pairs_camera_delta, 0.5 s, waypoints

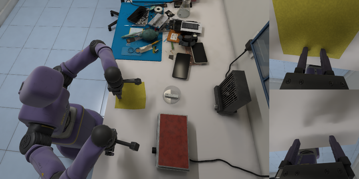R -87 218 622, 6 45 89, -11 89 -44, 68. L -73 20 763, 7 45 89, -2 90 -45, 28. Camera 700, -6 -45 -89

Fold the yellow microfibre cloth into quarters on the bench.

R: position x=+0 y=+0 z=+0 | L: position x=+29 y=+27 z=-34 rotation rx=+0.5 ry=-0.6 rz=-0.2
